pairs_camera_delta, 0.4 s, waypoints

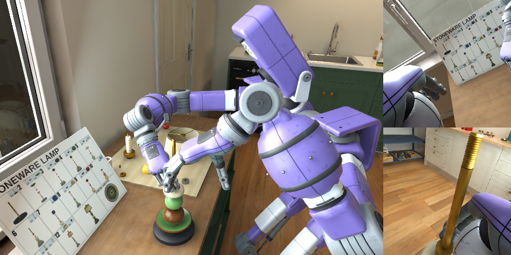R -56 167 849, 35 80 48, 22 43 -87, 29, tips 15 24 124, 23 68 125, 7 69 125, -10 40 66. L 14 117 585, -3 90 44, 100 6 -7, 96, tips 15 12 123, 21 -106 124, 4 -106 125, -13 -107 122. Base. Camera 722, 3 -90 -44

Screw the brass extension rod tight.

R: position x=+0 y=+0 z=+0 grip=-23 thumb thumb_x=+0 thumb_y=+1 thumb_z=+0 index index_x=+0 index_y=-7 index_z=+0 middle middle_x=+0 middle_y=-9 middle_z=+0 ring ring_x=+0 ring_y=+0 ring_z=+0 | L: position x=+0 y=+0 z=+0
